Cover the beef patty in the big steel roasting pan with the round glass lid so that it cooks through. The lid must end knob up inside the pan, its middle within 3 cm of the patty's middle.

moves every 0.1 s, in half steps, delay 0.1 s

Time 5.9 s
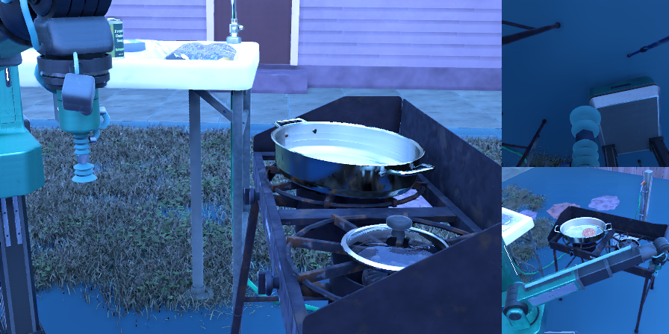C517 R461549398500600500414500449040e445507416

hold
R507502507
R520504517
R541508531
R563512548
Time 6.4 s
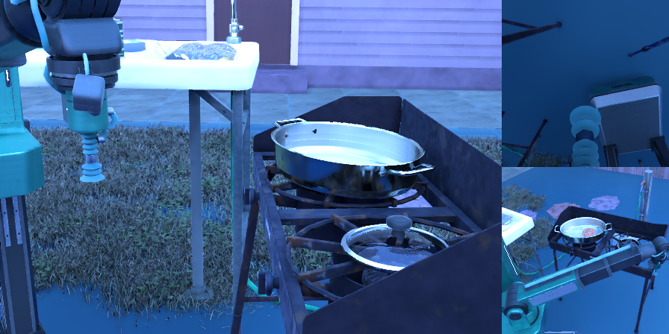C517 R464550400500600500414500449040e446508417

R577516560
R587518567
R592520572
R590518571
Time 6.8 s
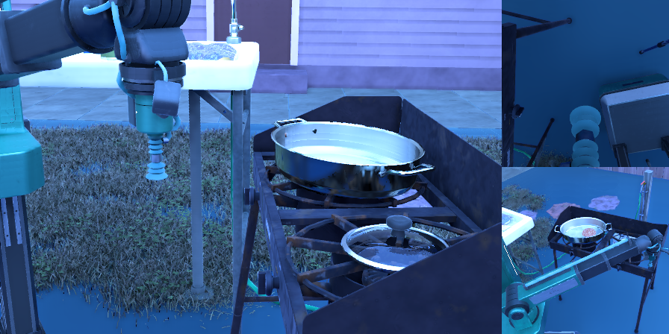C517 R478552410500600500414500449040e460510427

R588518571
R590518571
R590520571
R590520571
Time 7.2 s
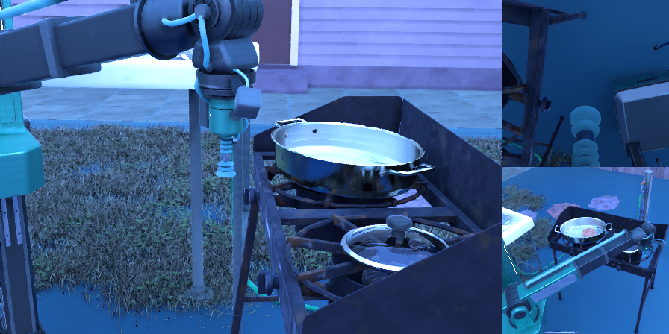C517 R499557427500600500414500450040e476513439

R590520569
R588520569
R590520569
R588520569
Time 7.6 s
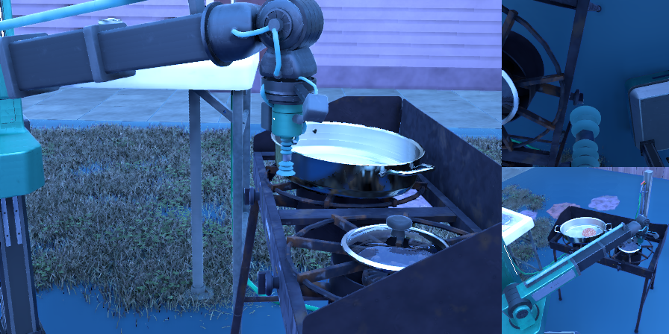C517 R518561441500600500414500449040e494517451

R588520569
R590522571
R586524569
R588526569
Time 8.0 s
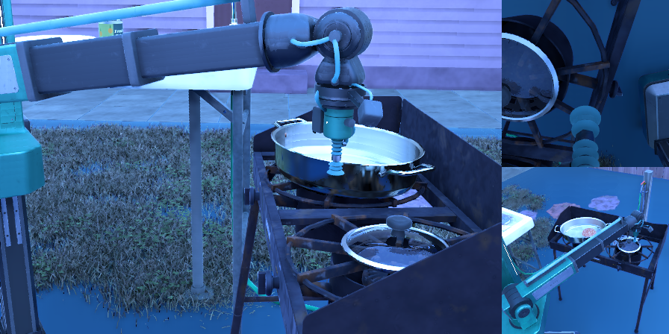C517 R536566455500600500414500450040e511520463

R588528569
R587530567
R577534562
R564536552
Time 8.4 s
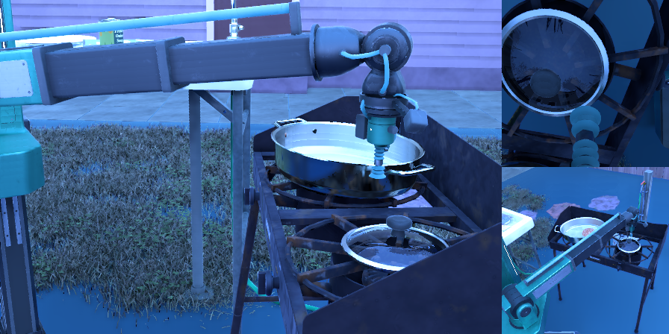C517 R554572469500600500414500450040e528525475

R542532533
R526530519
R511522507
hold
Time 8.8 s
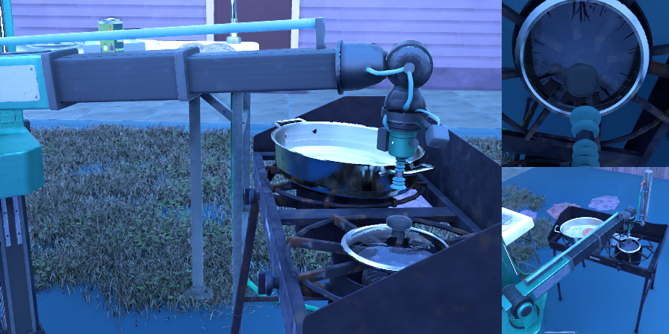C517 R562578476500600500414500449040e538531482

hold
hold
R500500500
R500502500500500500460
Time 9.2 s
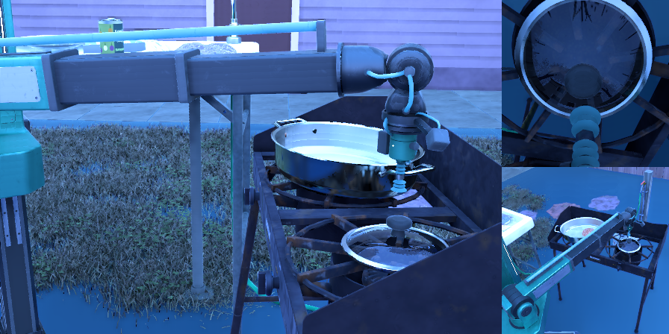C517 R563579476500600500414500449040e538533482

R502512498
R505524495
R505536495
R502542496
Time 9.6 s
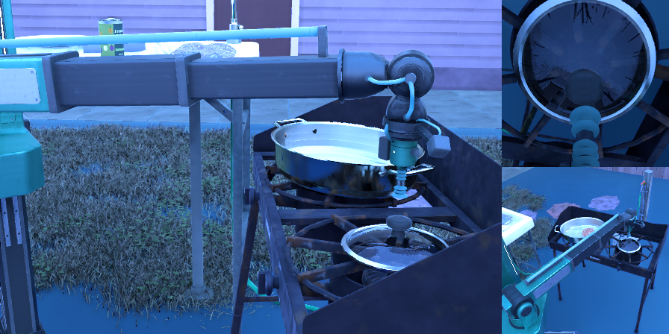C517 R563581475500600500414500449000e539535482

R500540498
R500532498
R500524500
R500516500
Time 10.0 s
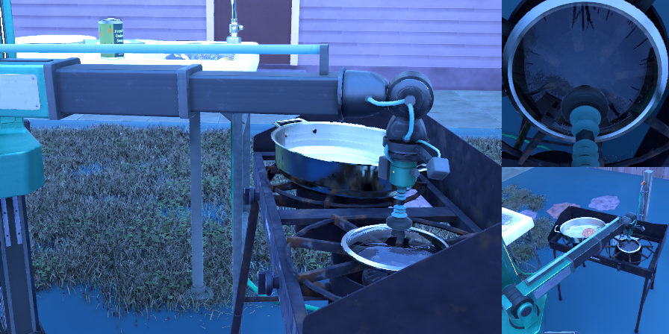C517 R563590475500600500414500449000e539542481

hold
hold
R500488500
R500468502
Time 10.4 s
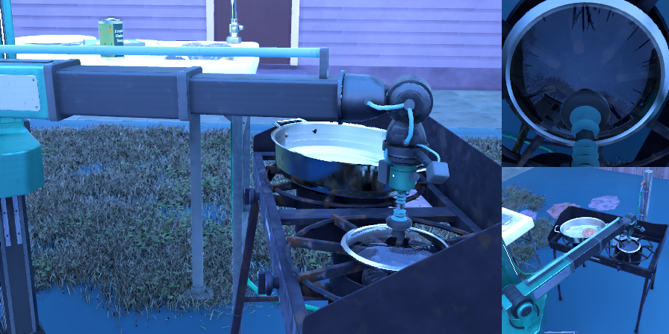C517 R563591475500600500414500449000e539543481

R500432504
R499404510
R501394524
R501398542
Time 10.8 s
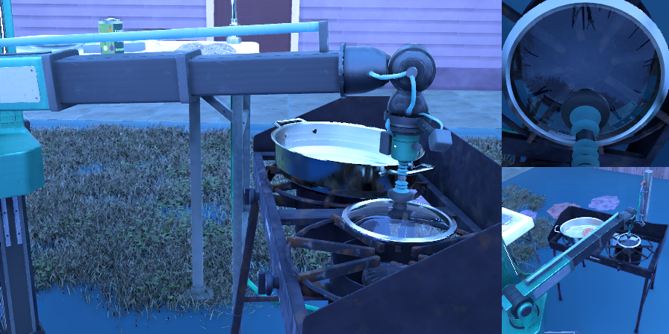C517 R563577476500600500414500449000e539533482

R502416571
R501442593
R503466609
R502480615
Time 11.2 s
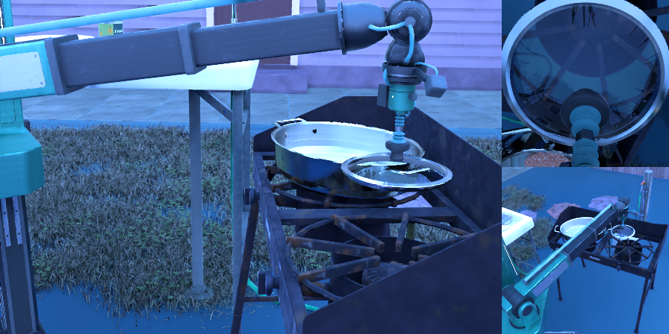C517 R564561492500600500414500449000e540518494

R502492615
R502494617
R502496615
R502496617
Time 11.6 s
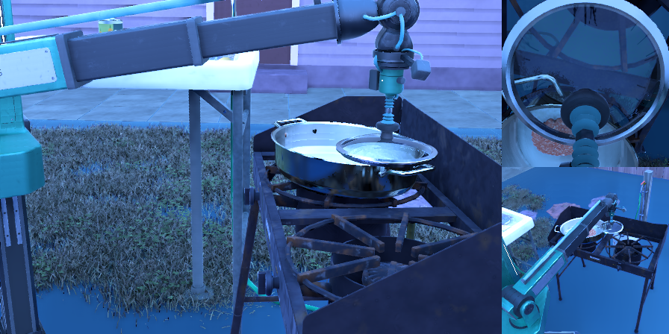C517 R565560516500600500414500449000e540516515

R502500615
R502500617
R502504619
R502506617
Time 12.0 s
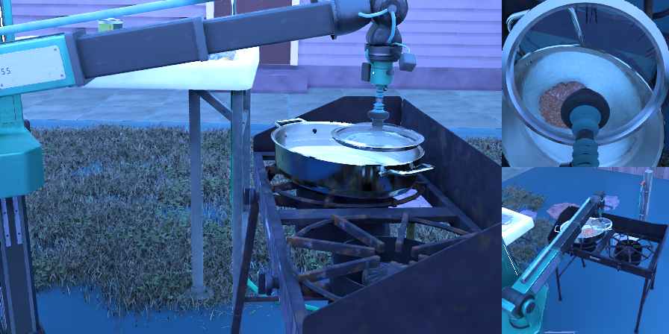C517 R565560540500600500414500450000e541516536

R501518611
R501532607
R500556581
R502572553
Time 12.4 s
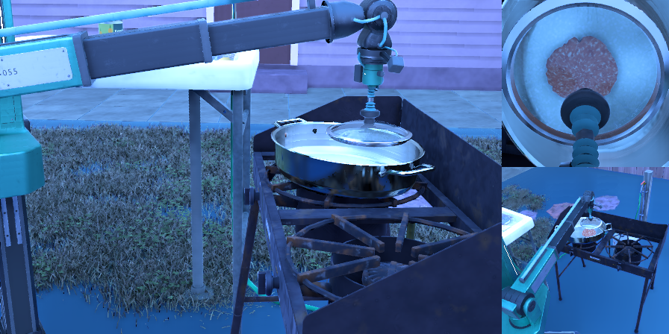C517 R566564560500600500414500450000e541520557

R501576526
R501564510
R498548502
R498530500
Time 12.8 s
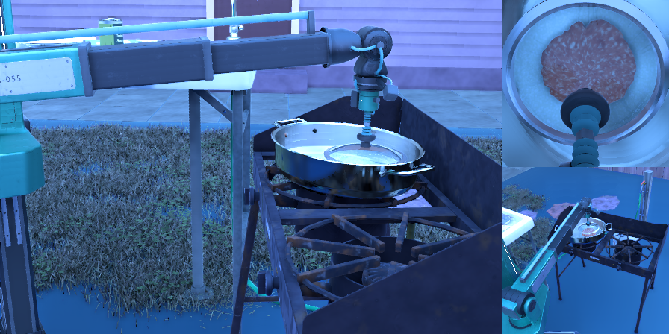C517 R566581568500600500414500450000e542533564

R500514500
R500504500
hold
hold
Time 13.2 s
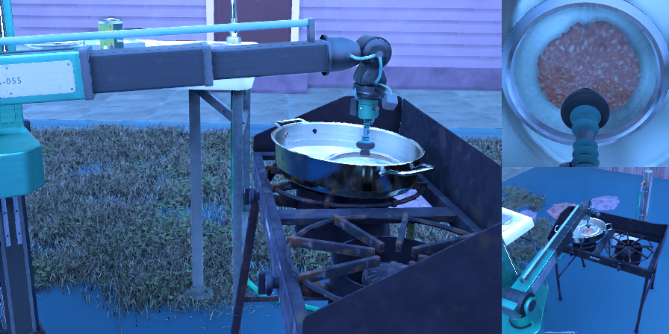C517 R566584568500600500414500449000e541537564

hold
hold
R498502500
R494506499
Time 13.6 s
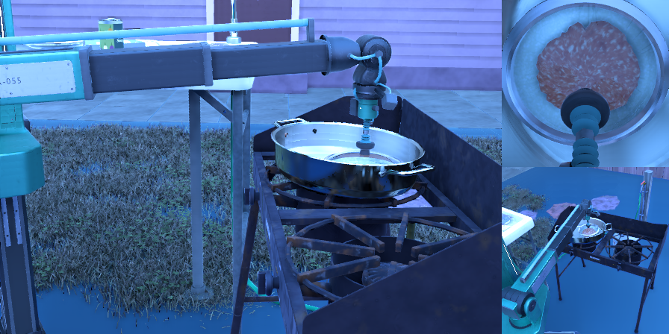C517 R566584568500600500414500449000e541537564

R492508501
R494508501
R498508500
R500508500
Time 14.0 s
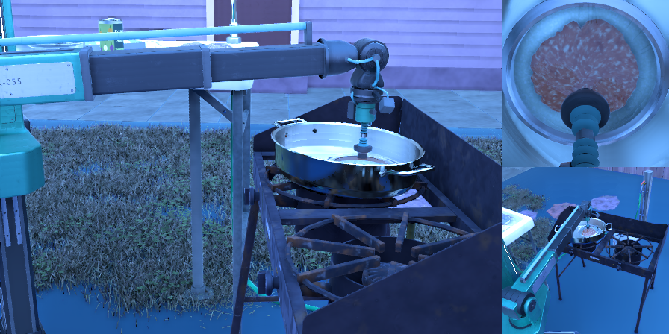C517 R565586568500600500414500449000e540538564

R500508500
R500510500
R500498500
R500496500
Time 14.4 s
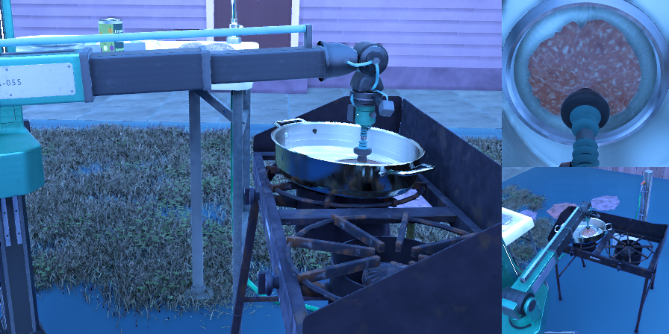C517 R565587568500600500414500449000e540540564

hold
hold
hold
hold
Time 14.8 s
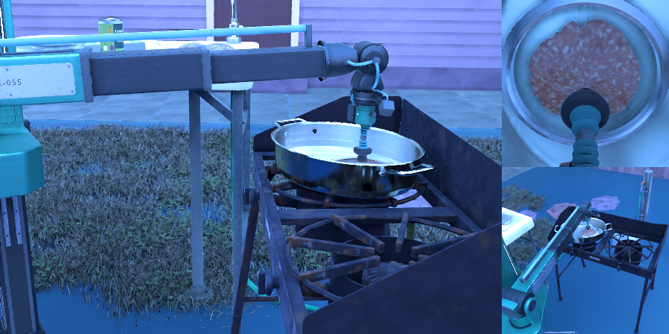C517 R565587568500600500414500449000e540540564

R500500500500500500530
hold
hold
hold
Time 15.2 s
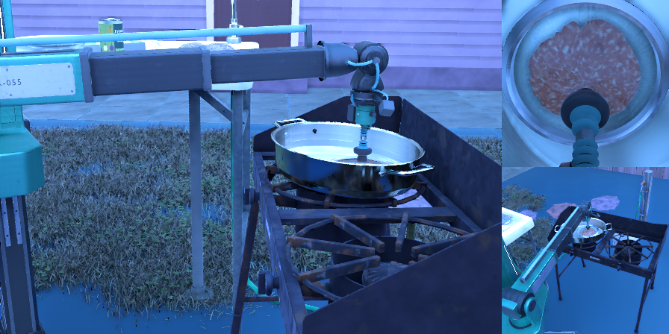C517 R565587568500600500414500449000e540540564

hold
hold
R500498500
R500490500
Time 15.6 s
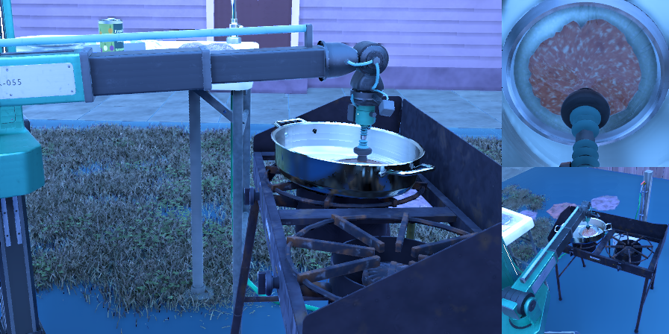C517 R565587568500600500414500449040e540540564

R500476500
R500456498
R500440498
R500424500
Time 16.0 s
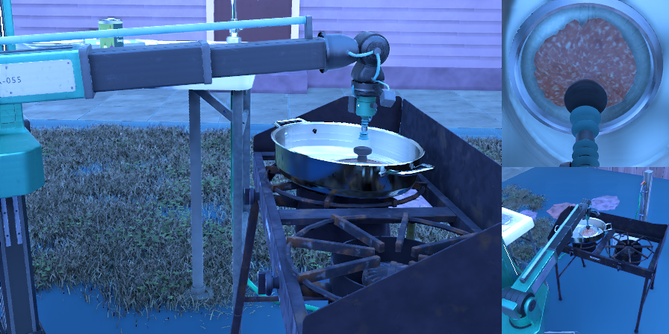C517 R565581568500600500414500449040e540535564

R500410500
R498414500
R498424500
R500446500
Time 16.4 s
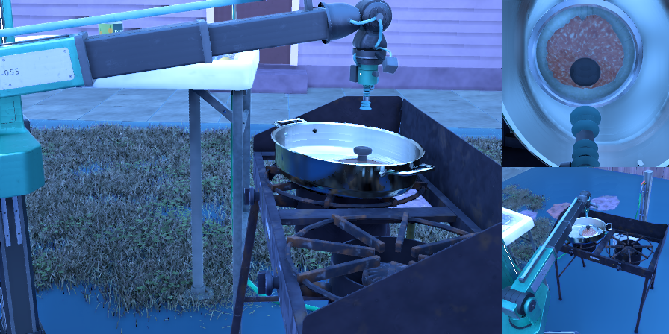C517 R565564568500600500414500449040e540521564

R500462500
R500482500
hold
hold
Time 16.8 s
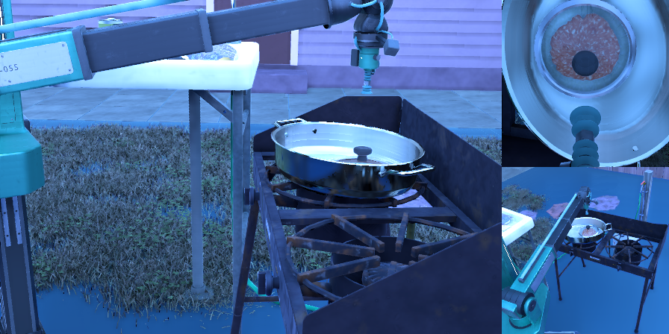C517 R565557568500600500414500449040e541513564

hold
hold
hold
hold
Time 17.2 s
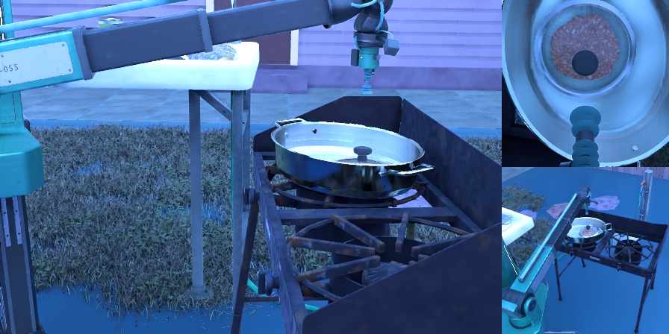C517 R565557568500600500414500449040e541513564

hold
hold
hold
hold
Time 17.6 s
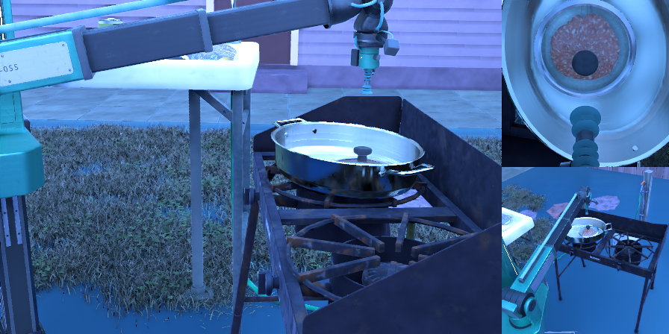C517 R565557568500600500414500449040e541513564

hold
hold
hold
hold
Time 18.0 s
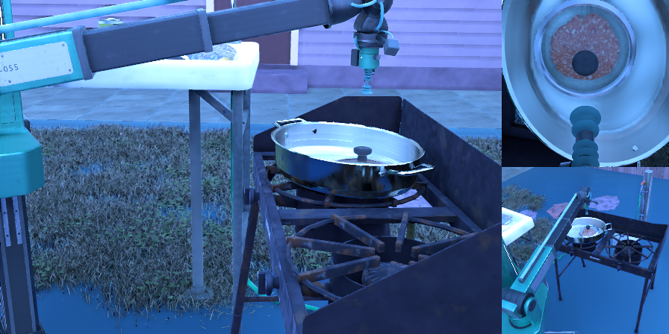C517 R565557568500600500414500449040e541513564

hold
hold
hold
hold
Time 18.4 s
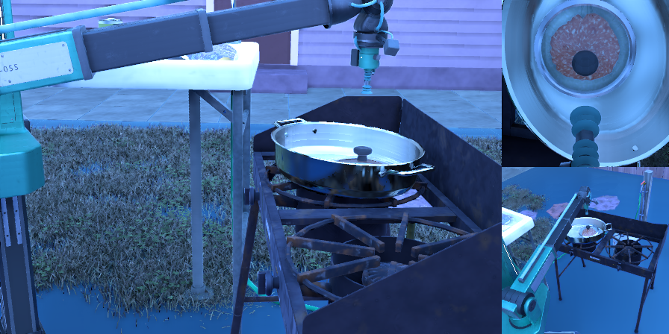C517 R565557568500600500414500449040e541513564

done
